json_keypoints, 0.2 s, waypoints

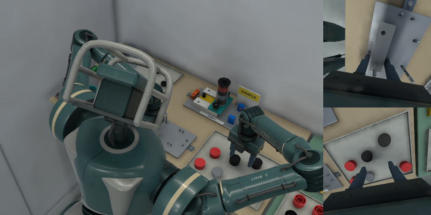R 418 -172 80, -1 0 -100, 3 -100 0, 62. L 325 166 27, 0 1 -100, 99 11 0, 43. Base. Camera -383 -516 1192, 51 46 -72, 68 -74 1
{"right": {"points": [419.2, -171.8, 200.3, 417.0, -131.1, 80.2, 419.5, -213.4, 80.5]}, "left": {"points": [324.5, 165.2, 147.3, 356.1, 169.5, 27.4, 294.0, 162.6, 27.1]}, "base": [0.0, 0.0, 0.000]}

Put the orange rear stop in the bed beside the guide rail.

{"right": {"points": [419.0, -171.9, 200.3, 416.8, -131.2, 80.2, 419.3, -213.5, 80.5]}, "left": {"points": [324.4, 165.2, 158.4, 356.1, 169.5, 38.5, 293.9, 162.6, 38.2]}}
